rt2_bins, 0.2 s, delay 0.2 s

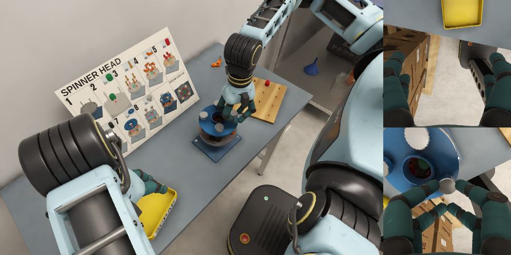R 343 -2 170, -6 6 -100, -66 -75 0, 19, tips 18 -17 131, 19 18 131, -19 7 127, -19 -7 127. L 351 389 316, 0 0 -100, 0 -100 0, 112, tips 19 66 131, 19 -66 131, -19 -66 131, -19 66 131. Base. Camera 184 406 739, 36 -44 -82, -82 -57 -5

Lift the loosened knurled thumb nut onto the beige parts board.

0 131 122 135 128 128 106 246 128 128 128 128 128 128 128 128 128 128 128 128 128 128 128 128 128 128 0 128 128 128 128 128 128 128 128 128 128 128 128 128 128 128
